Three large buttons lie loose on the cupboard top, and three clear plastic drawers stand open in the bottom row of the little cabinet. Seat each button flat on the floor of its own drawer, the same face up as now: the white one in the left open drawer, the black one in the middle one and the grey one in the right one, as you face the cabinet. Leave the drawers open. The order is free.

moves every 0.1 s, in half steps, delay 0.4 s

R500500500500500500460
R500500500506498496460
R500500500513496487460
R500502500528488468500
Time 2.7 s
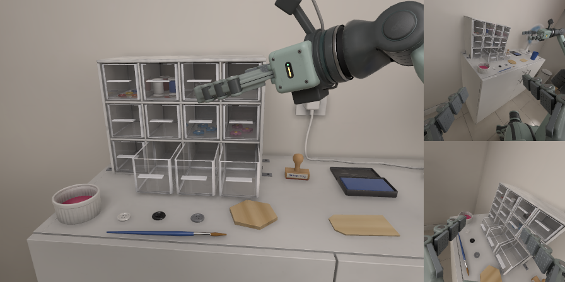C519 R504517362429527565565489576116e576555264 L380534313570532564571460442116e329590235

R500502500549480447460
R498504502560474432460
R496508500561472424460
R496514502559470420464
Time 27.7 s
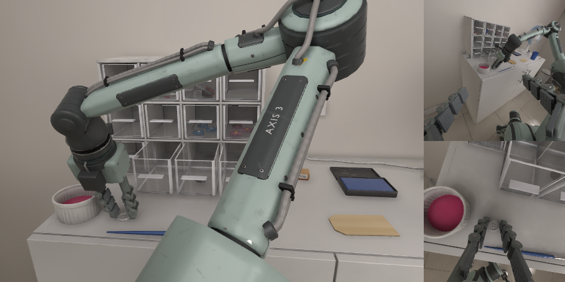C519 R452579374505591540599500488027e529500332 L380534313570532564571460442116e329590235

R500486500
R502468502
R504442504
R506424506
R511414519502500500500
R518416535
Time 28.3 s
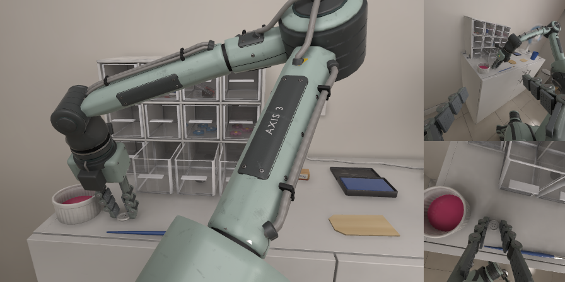C519 R452578374505592540599500488027e530499332 L380534313570532564571460442116e329590235

R528430554502500498500
R532448568504500498500
R533468574
R531484570
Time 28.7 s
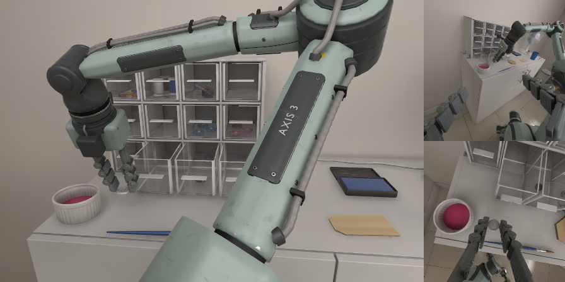C519 R454563376504591540599501488027e533498328 L380534313570532564571460442116e329590235

R523496553
R516500535504500500500
R509500521
R505500512
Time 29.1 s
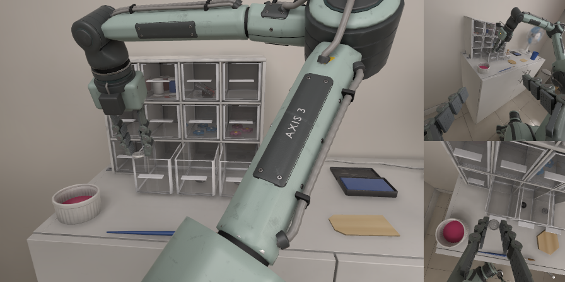C519 R461550390505591541599500488027e534499328 L380534313570532564571460442116e329590235

R502500506
hold
hold
R500516506
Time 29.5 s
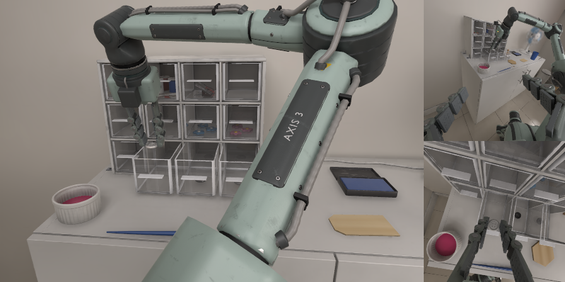C519 R465550399505590543599500488027e535501329 L380534313570532564571460442116e329590235

R501534514
R504554526
R504566534
R504572538
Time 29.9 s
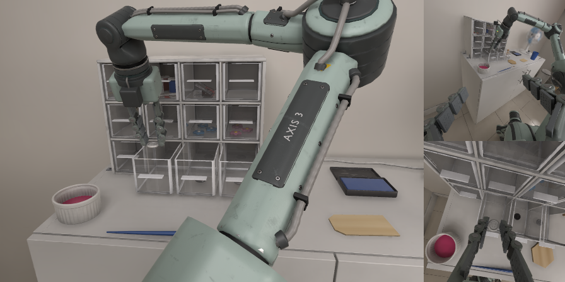C519 R465550399505590543599500488027e535501329 L380534313570532564571460442116e329590235

R504572538
R504564530
R503550520
R503530510
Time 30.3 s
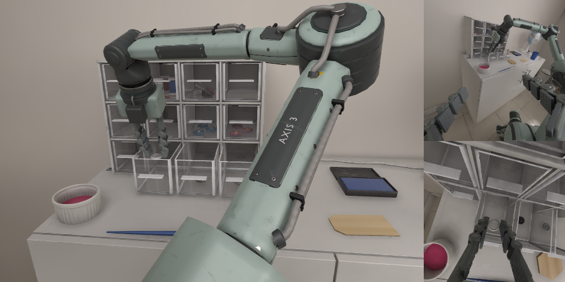C519 R465561405505590543599500488027e534504333 L380534313570532564571460442116e329590235

R500516502500500500510
R500506500500500500507
hold
R500502500
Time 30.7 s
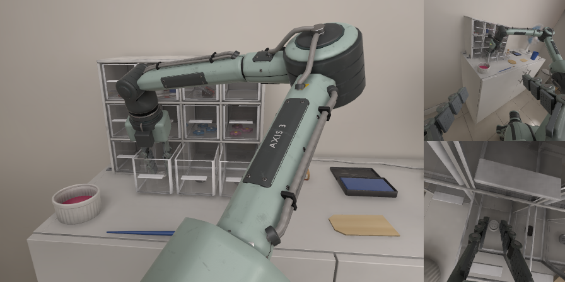C519 R466575411505590543599500488027e533509337 L380534313570532564571460442116e329590235

hold
R500502500500500500495
hold
hold
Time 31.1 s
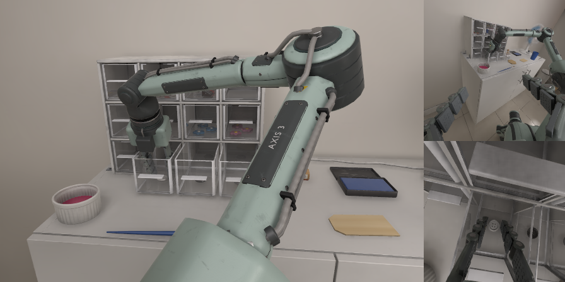C519 R466576412505590543599500488036e533509338 L380534313570532564571460442116e329590235

hold
hold
R500490494
R499474486
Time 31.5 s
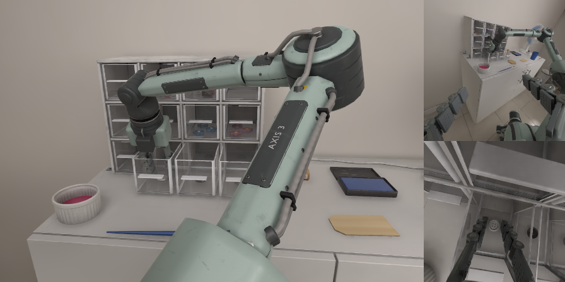C519 R466576412505590543599500488032e533509338 L380534313570532564571460442116e329590235

R497450478500500500503
R496434470500500500503e500472476
R496426464500500500503e500470472
R496422462500500500503e502474474
R495422458500500500503e502474476
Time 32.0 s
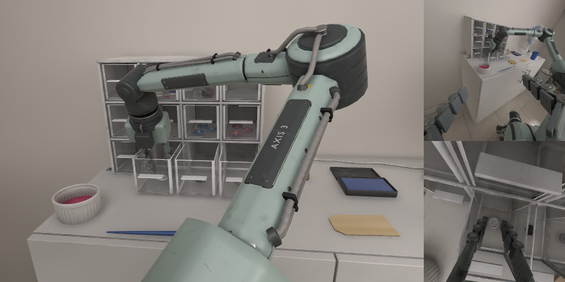C519 R466573409505590543599500488031e533509337 L380534313570532564571460442116e329590235

R497426452502500498535
R502442438506500498500
R508458429510502497500
R512474433510502499500
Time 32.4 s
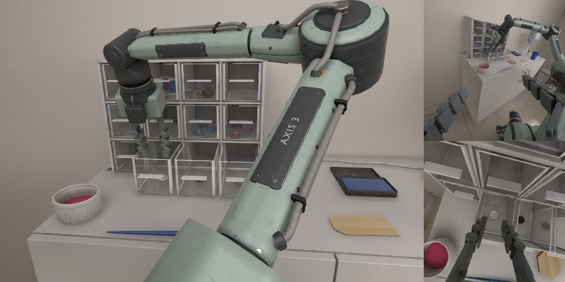C519 R465556402505590543599501488034e535503331 L380534313570532564571460442116e329590236

R511486447508500499500
R506494468504500498500
R501498484
hold
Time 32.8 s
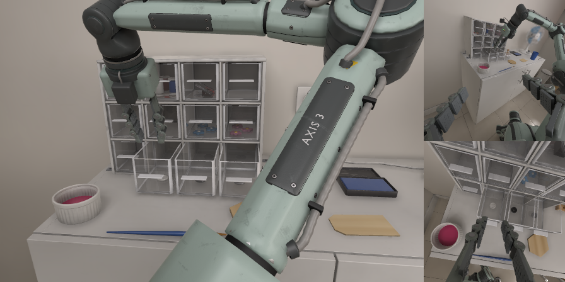C519 R466544387506587549599500488036e539499324 L380534313570532564571460442116e329590236

hold
R500502500500500500500
hold
hold
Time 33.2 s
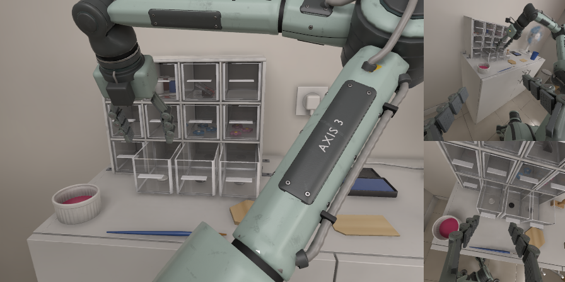C519 R467542381506585552599500488070e543500320 L380534313570532564571460442116e329590236

hold
hold
hold
hold
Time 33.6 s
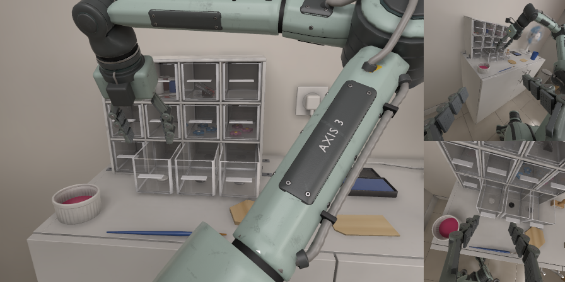C519 R467543381506585551599500488070e543500320 L380534313570532564571460442116e329590236

hold
hold
hold
hold
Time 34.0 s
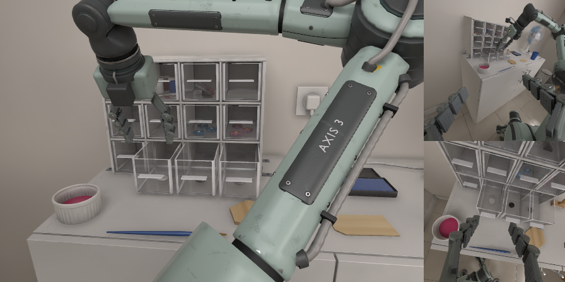C519 R467543381506586551599500488070e543500320 L380534313570532564571460442116e329590236

hold
hold
hold
hold
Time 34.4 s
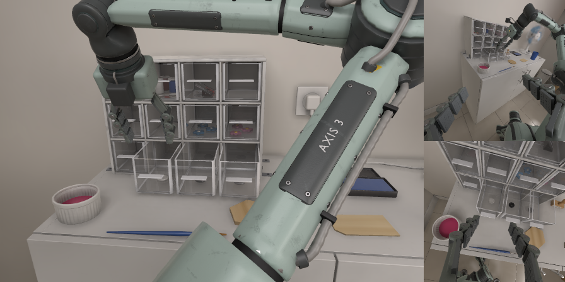C519 R467543381506586551599500488070e543500320 L380534313570532564571460442116e329590235

done
